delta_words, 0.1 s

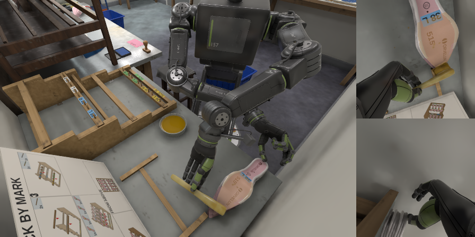R 316 534 288, -23 27 -93, 96 -10 -27, 40, tips 14 19 124, 23 74 125, 6 75 125, -10 40 66, -21 39 60. L 43 516 192, -47 36 -81, -21 -93 -29, 4, tips 15 -38 125, 21 -56 127, 5 -59 126, -12 -58 123, -28 -65 110. Base. Camera 1387, -1 75 67, 100 1 0

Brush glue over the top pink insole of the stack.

R left 2 down 4 near 1 tipaway 0 open 3t507497500i500500500m500500500r500500500l500500500 L left 7 down 1 away 7 tipaway 0 close 4t501492497i499505498m499500499r500497499l500500500 B500500500
